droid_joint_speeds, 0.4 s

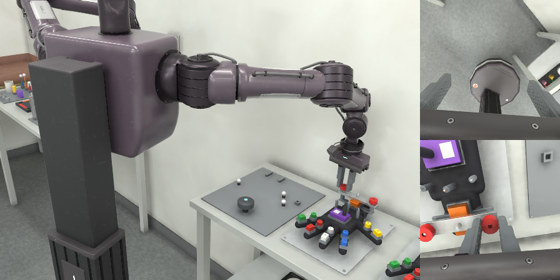R joints 91 62 -117 66 -66 11 -63, 498 -507 97, 0 1 -100, 36 93 1, 23. L joints 146 54 -140 117 -76 26 166, 424 286 315, 0 0 -100, 39 -92 0, 110. Torso joints 801. Base. Camera -679 -684 747, 79 45 -41, 50 -87 1

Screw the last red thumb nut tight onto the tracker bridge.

[-0.03, -0.02, 0.00, -0.03, 0.03, 0.01, 0.00, 1.00, -0.01, -0.01, 0.00, -0.01, 0.00, 0.00, 0.00, 0.00, 0.000, 0.000, 0.000, 0.000]
